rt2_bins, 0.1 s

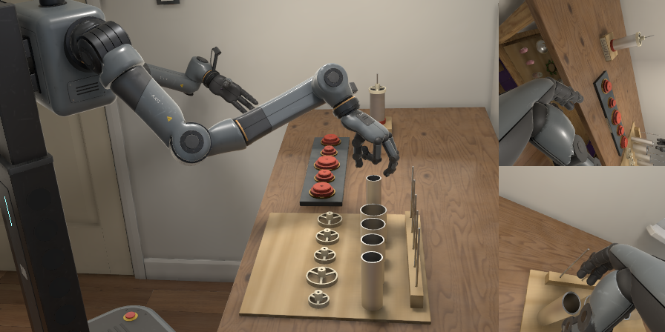R 512 -631 160, 0 0 -100, 27 -96 0, 61, tips 17 8 123, 27 86 125, 6 86 124, -13 40 67. L 632 95 137, -33 -94 3, -68 26 68, 96, tips 17 13 122, 29 -106 123, 6 -107 125, -18 -107 121. Base. Camera -513 -1656 821, 50 76 -41, 81 -58 -8

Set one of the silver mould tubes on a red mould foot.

0 128 127 122 128 128 128 113 128 130 128 128 126 128 128 126 128 128 128 128 128 128 128 128 128 128 0 128 128 128 128 128 128 128 128 128 128 128 128 128 128 128
